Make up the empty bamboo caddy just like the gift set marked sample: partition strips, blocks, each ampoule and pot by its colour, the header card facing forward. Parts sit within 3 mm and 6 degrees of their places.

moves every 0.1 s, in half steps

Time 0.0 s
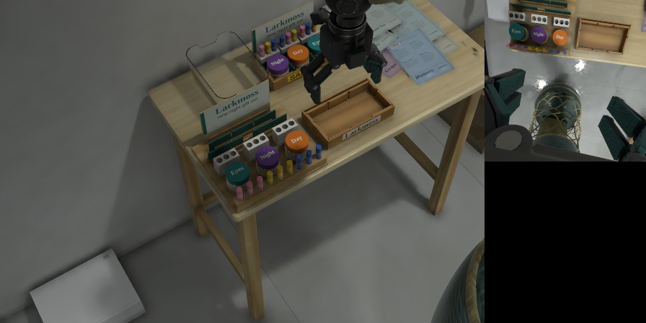C554 R539746478499600500593500537112e649645453

hold
R496494502500496500500
R492488505500490500460
R481494510502482500460
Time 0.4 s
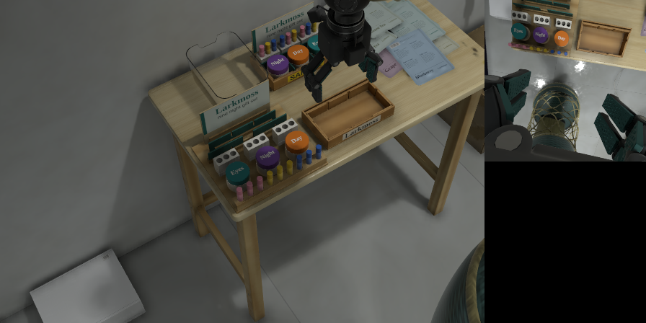C554 R538744478499600500592500540102e649646454

R470508517502474500460
R462520520502468500460
R460528522502464500460
R462530522502464500461e466536542
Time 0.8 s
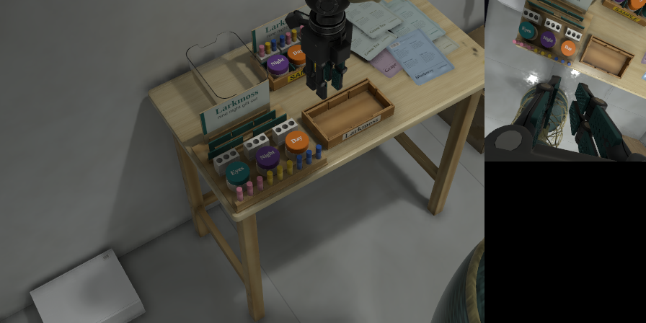C554 R530749483500600502578499563016e642651460

R462530520502464500500e468536541
R462530522502464500500e467534535
R462530520502464500500e467534531
R462530520502464500500e469536531
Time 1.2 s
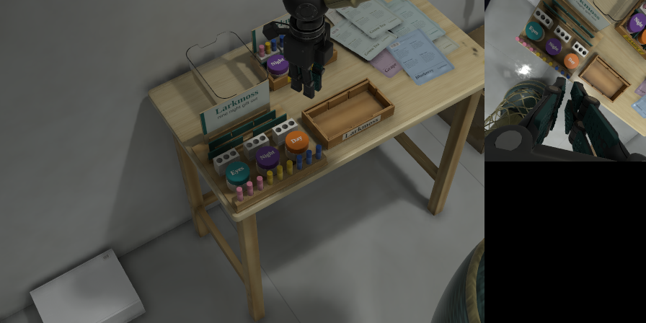C554 R521755488500600503558498581011e635659469

R464530520504466500500e469536529
R464530522504466500500
R462530522502464500500
R462530522502464500500
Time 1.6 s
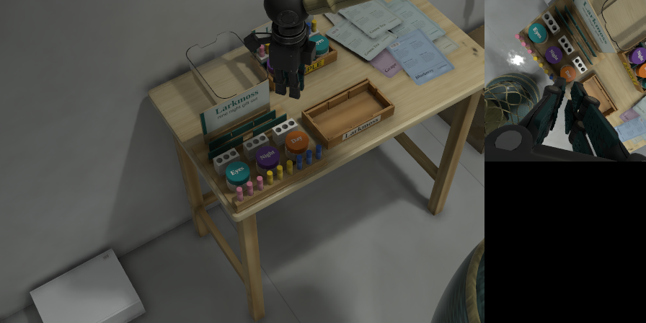C554 R513762493500600505534496594011e628667475

R464532520502466502500
R464530520502466502500
R462528522502464500500e470542525
R462530520504464500500e470542525
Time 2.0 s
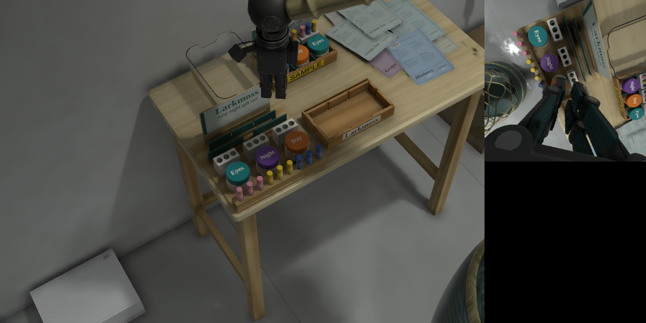C554 R505768497499600506508494600011e621676480

R462532520504464500500
R464530520502464500500
R464530520502466500500
R462530522502466502500
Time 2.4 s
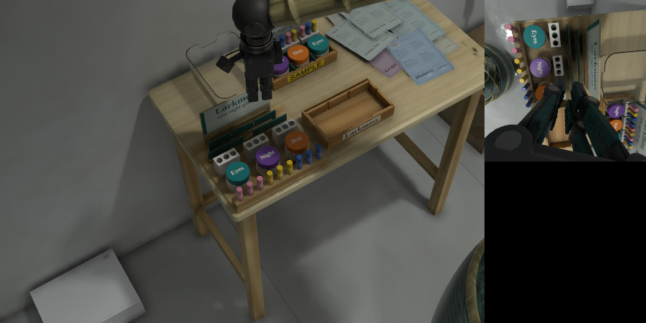C554 R498774501498600507484493599011e614684484

R462530522502464502500
R466532520502464500500e473544515
R466534520504464500500e473546515
R471534515504470500500
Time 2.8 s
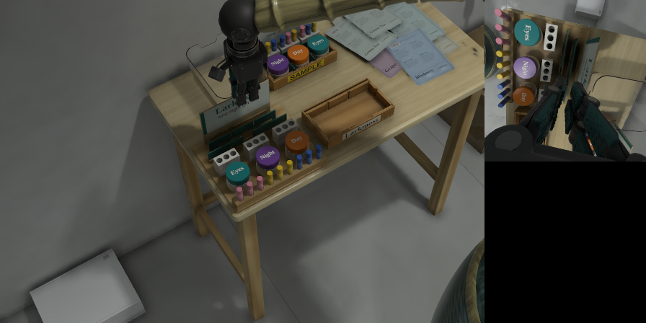C554 R489782507496600508455492589011e607694488

R481530510502478502500
R492518505500488502500
R498508502
R500500500502498500500
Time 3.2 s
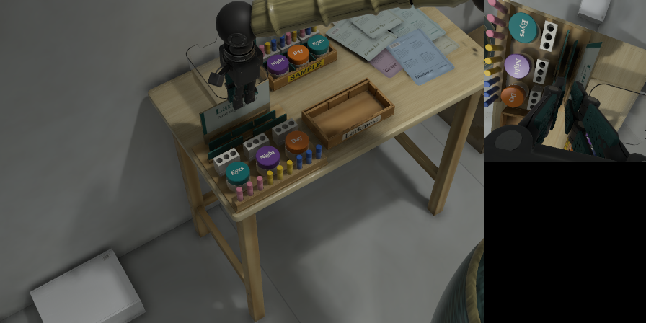C554 R488786508495600508448491585011e605698489

hold
R500498500
R500510502
R502528502
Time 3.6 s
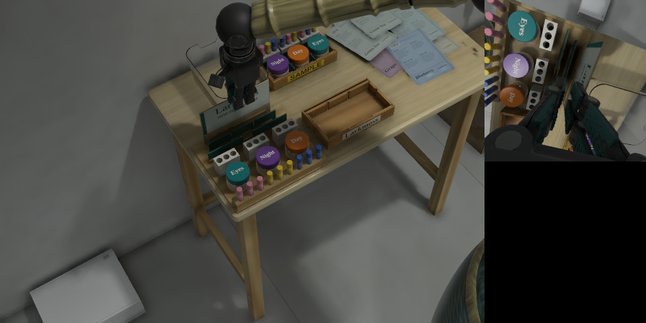C554 R488788508495600508448491585011e605698489

R502546502500500502500
R498556502e495526511
R498562504e489532511
R496564504e487536511
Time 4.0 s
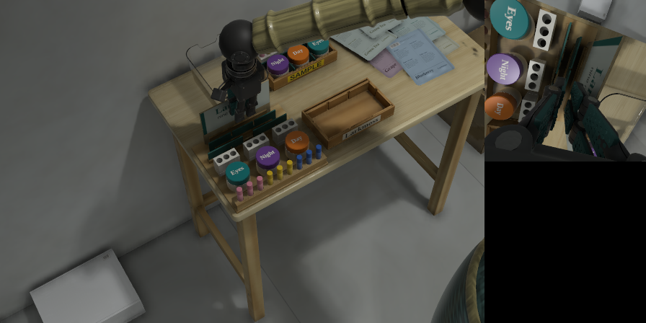C554 R488800509495600508448490585011e604703491

R496562504e487534509
R496562504e487534507
R496554504e488528505
R498540504e492520505
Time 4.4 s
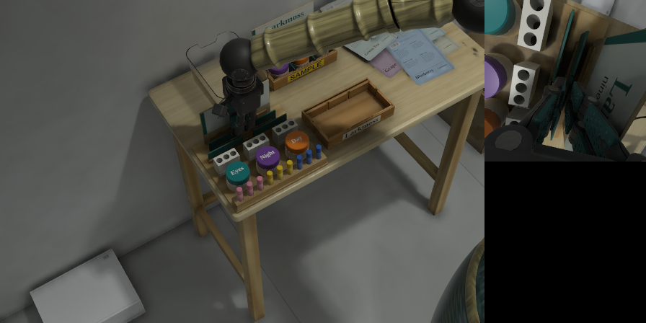C554 R487813510495600508448490585011e601711493

R500520502e496510502
Re498504502
hold
hold
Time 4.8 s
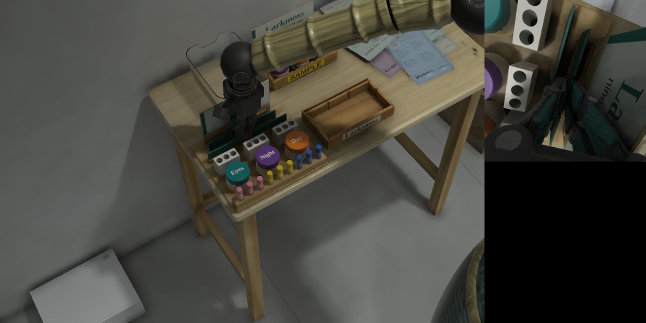C554 R487814510495600508448490585011e600712493

R500500500500500500488
hold
hold
hold
R500496500
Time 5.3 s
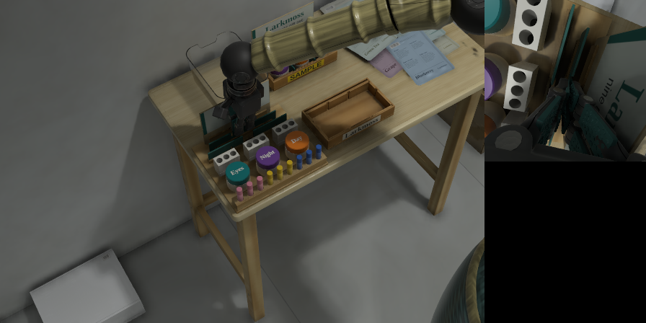C554 R487815510495600508448490585002e600712493

R500486498
R504472498
R512458499
R524452502498500500500e531474505
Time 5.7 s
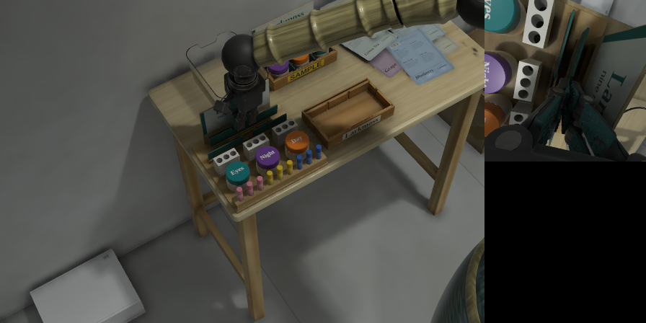C554 R489808510494599508448490585002e602708492

R547456509496500498500e556476515
R572466517496500498500e570476521
R589476523494500499500
R595486527494500499500
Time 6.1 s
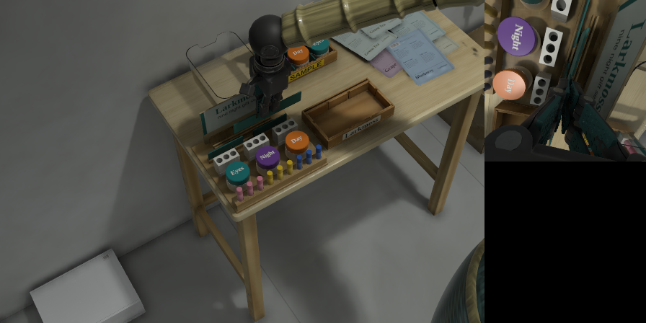C554 R505801514494600505448493585002e617703496

R595494529494500499500e589488523
R597496528494500499500e593492523
R599496526e594494519
R597494526496500498500e592496515
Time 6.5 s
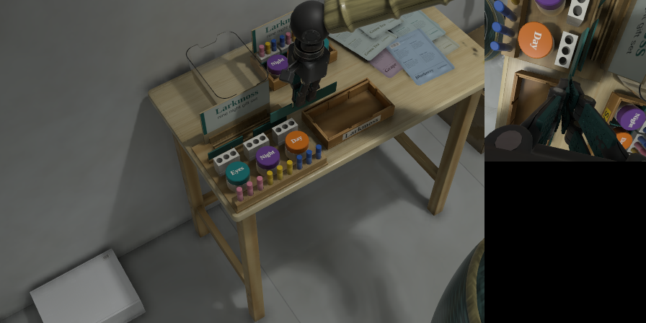C554 R523800519494600502448495585002e637700501

R597496526494500499500e590498511
R595500529494500499500e587500509
R583508524496500498500e573506507
R566516519496500498500e555510507
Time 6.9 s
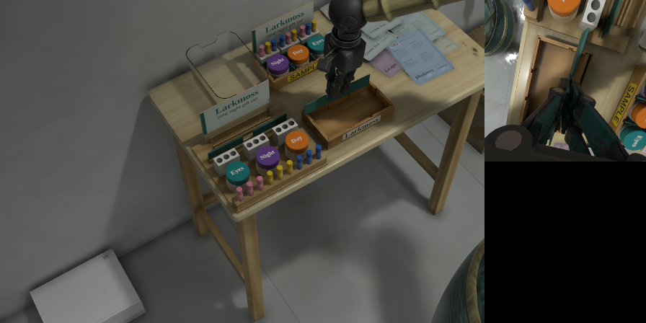C554 R543800524494600499448498585002e656700503

R539520510e531512505
R519518504
R504514500500500498500
R500508500
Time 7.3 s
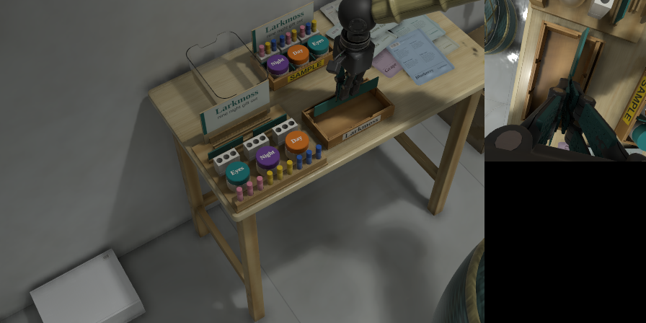C554 R549804526495600497448500585002e660702504

hold
hold
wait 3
R498502498
R496506496
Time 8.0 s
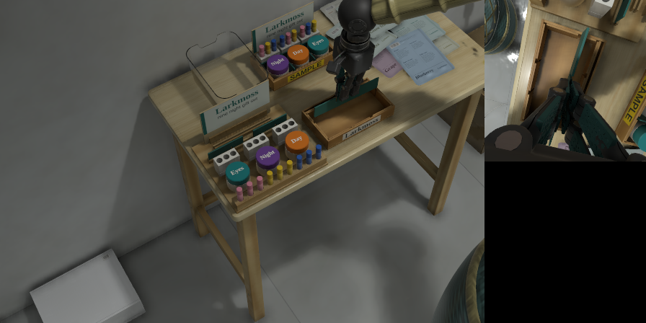C554 R549805526495600497448500585002e660702504

R498510498
R500512500
R502510500500500502500
R502510502
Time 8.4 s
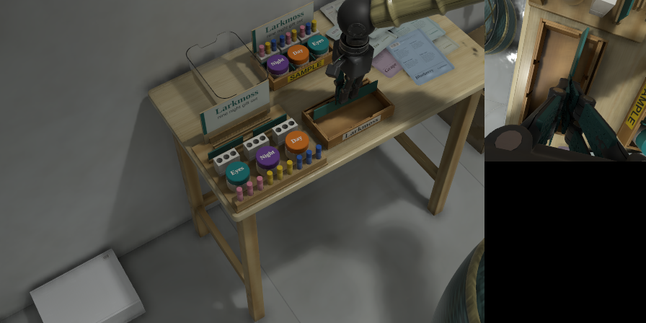C554 R548807526495600497448500585002e660703504

R502510502
R500512500502500498500
R498518496504500496500
R497522494505500493500
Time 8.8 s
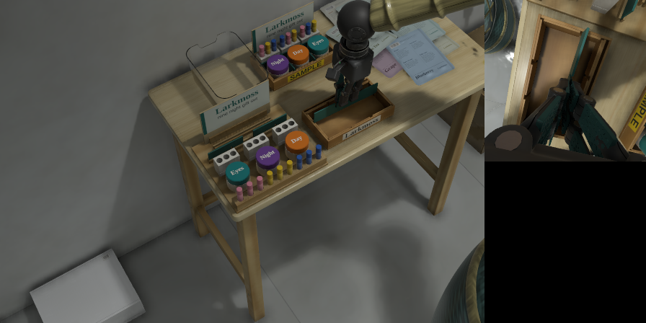C554 R548810526496600498448499586002e658704504

R497522494503500494500e480504502
R498516496502500496500e488506503
R498512498e492508503
hold
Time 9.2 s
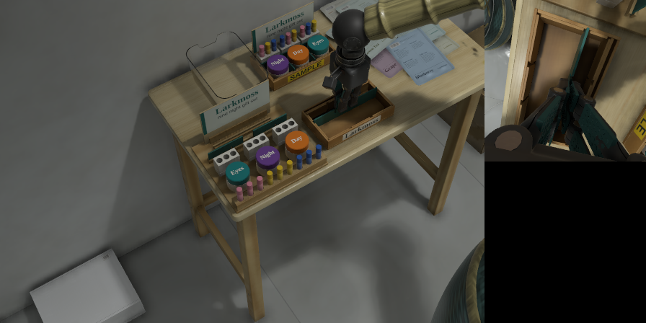C554 R548814525499600500448499585002e655705505

hold
hold
R500500498
hold
hold
R500500498
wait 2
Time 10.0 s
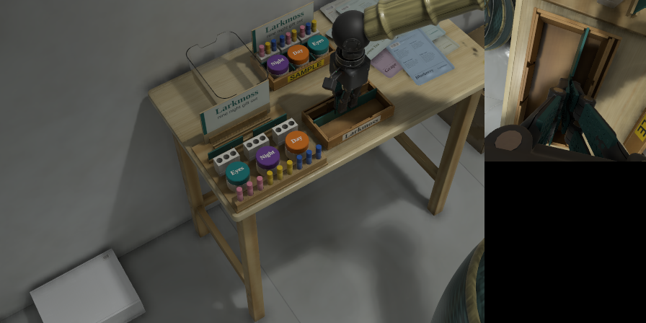C554 R548815525499600500448499585002e655705505

R500500498500500500510
R500500498500500500506
hold
hold
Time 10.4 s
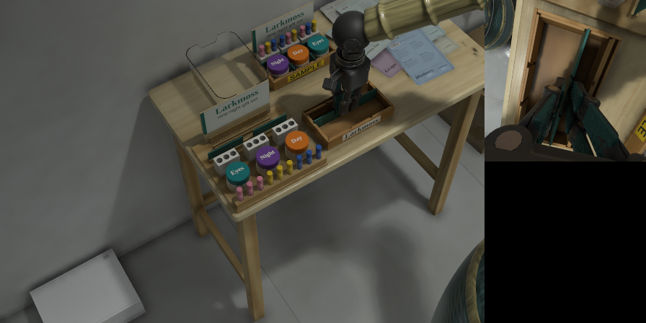C554 R548815525499600500448499585012e655705505

R498496500
R498484500
R496470498
R479466494
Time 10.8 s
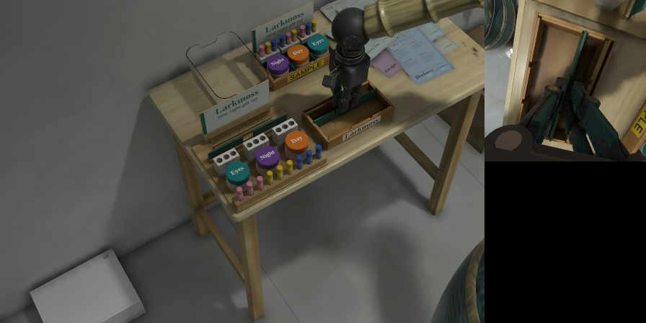C554 R548811525499600500448499585012e655703504

R454470486e465492495
R428480479e439500496
R409488475e419502492
R401492472e410506489
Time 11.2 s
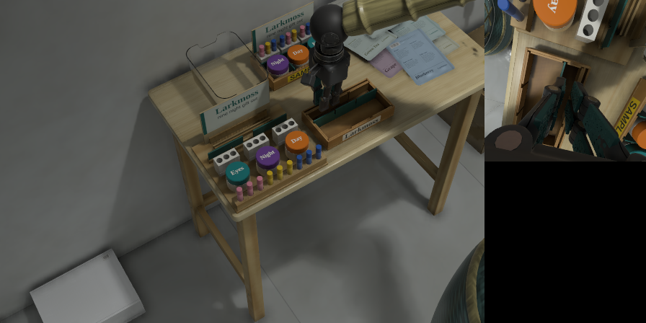C554 R533806521499600500448500585012e643702503

R398492470e408510487
R398494470e408510483
R398494470e410512481
R409496473e422516482
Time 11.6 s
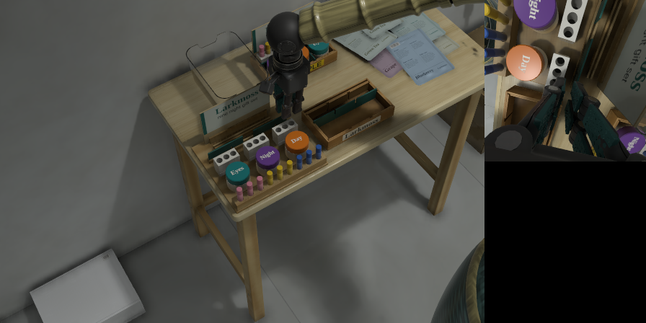C554 R511805515500600500448500585012e622705499

R423502478e432518483
R450510485e453516489
R475516492e475510494
R492512499e490508499
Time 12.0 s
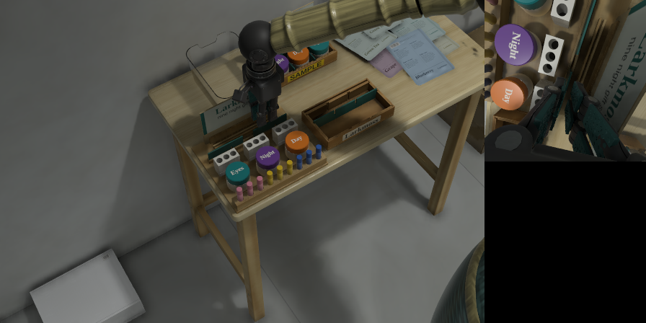C554 R499807511500600500448500585012e611708496

Re500504502
hold
hold
hold
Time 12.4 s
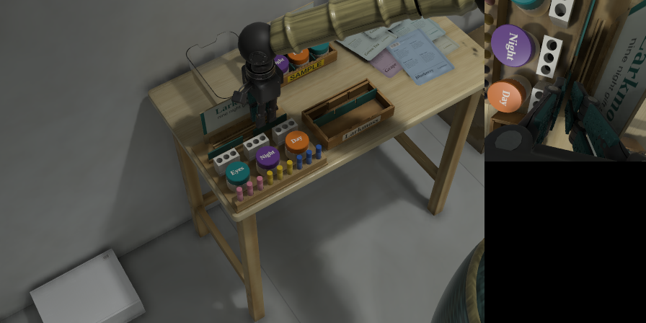C554 R499807511499600500448499585012e611708497

hold
R500498500
R500498502
hold
hold
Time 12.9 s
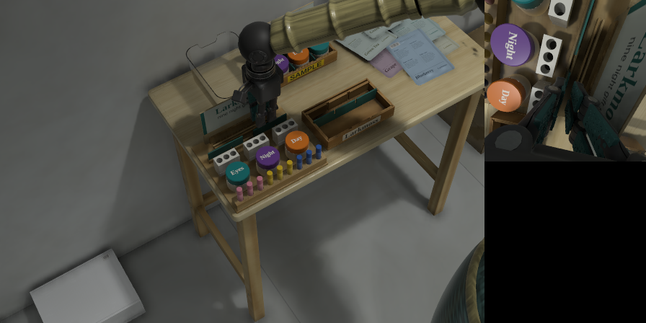C554 R499807511499600500448499585012e611708497

hold
R502510498
R502522498
R500528498
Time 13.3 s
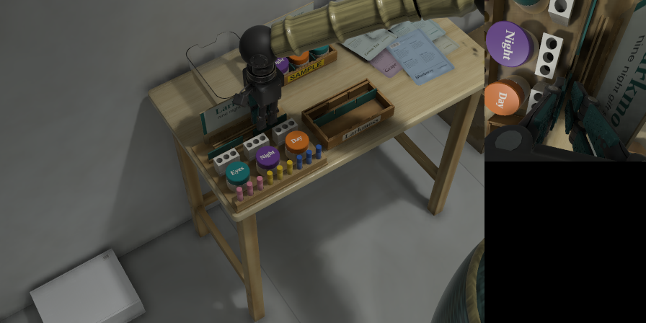C554 R499810511499600500448499586012e611709497

R500528498
R500524498
R500518500
hold
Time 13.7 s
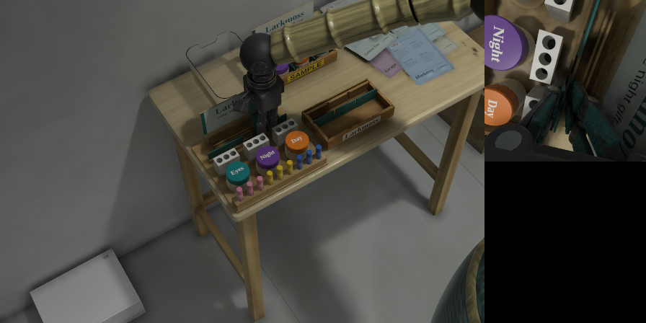C554 R499815511499600500448499585012e610711497

R500502500
R500500500500500498488
hold
hold
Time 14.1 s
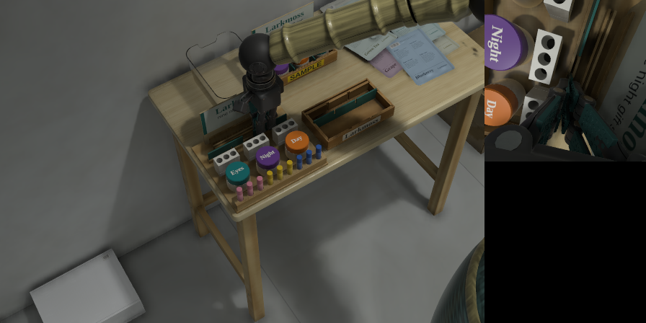C554 R499815511500600500448500585002e609712497

hold
R502498498e504504504
R500486498e506498501
R502472500500496500500e508488499
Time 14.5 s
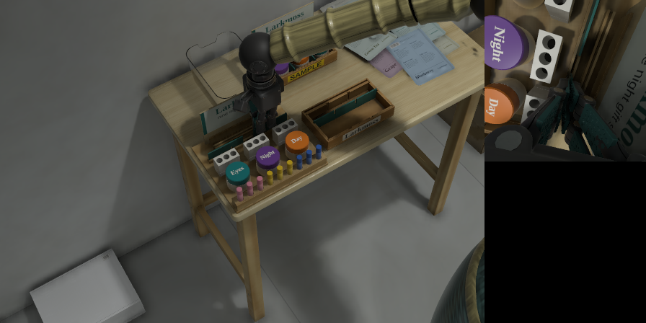C554 R499813511500600500448500585002e610712497

R504456500500484500500e516484500
R508452501498472500500
R520454504498466500500
R533458507498466500500
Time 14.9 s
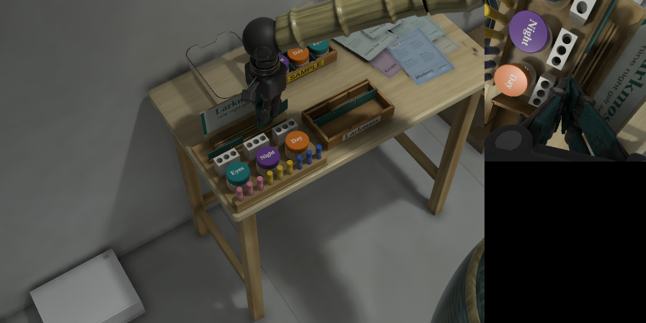C554 R502805512500600500434500575002e615708498

R541468508498464500500
R547480511498464500500e554498517
R549490511496464500500e556506518
R553494511496464500500e556508518
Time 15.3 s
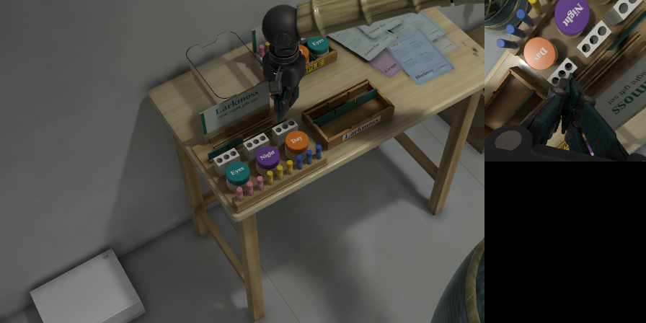C554 R513800514499600498414501551002e626707501

R553498511498464500500e554506517
R553500511498464500500e550506515
R553500511498464498500e552510515
R553500511498464498500
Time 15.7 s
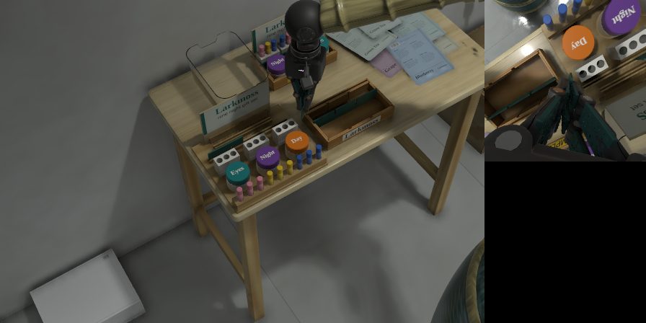C554 R525800516500600497403501526002e638709505

R551500511498464500500
R553502511498464500500
R553500511498464500500e551512509
R553500511498464500500e553514509
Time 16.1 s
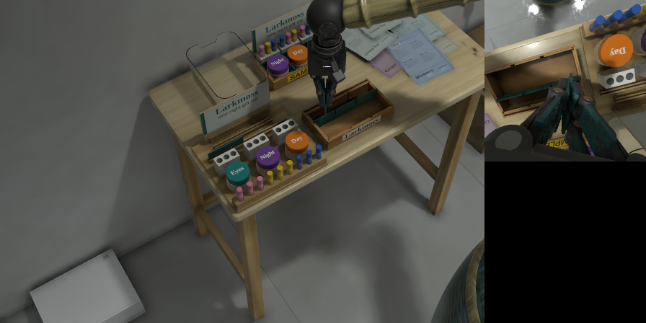C554 R537800519501600496400501498002e650710507

R554500513498464500500e549512507
R552500513498464500500e547510505
R551502511498464498500e549512505
R551502511498464498500e549512503
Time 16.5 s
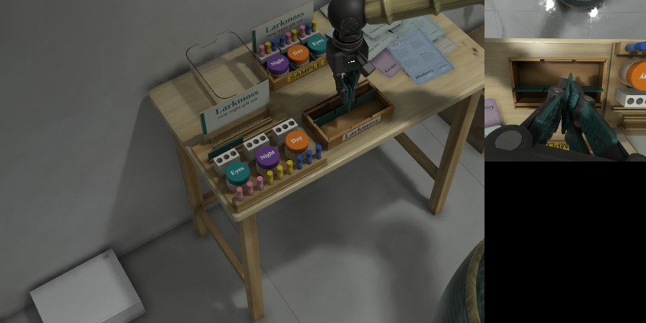C554 R547800521502600495403501474002e661713508

R551504511498466500500e549514503
R549508509498466500500
R537512506498472500500
R522514504498482498500
